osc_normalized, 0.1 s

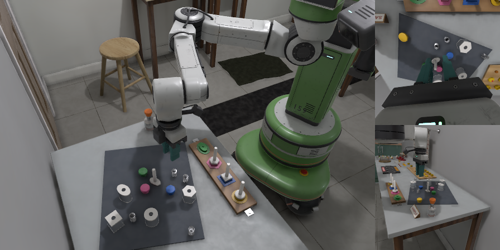R 808 -142 132, -1 1 -100, 20 98 1, 27. Base. Camera 1213 256 802, -55 -46 -70, -64 77 1

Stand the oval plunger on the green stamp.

[0.084, -0.045, -0.034, 0.000, 0.002, 0.012, 0.42, 0.000, 0.000, 0.000]
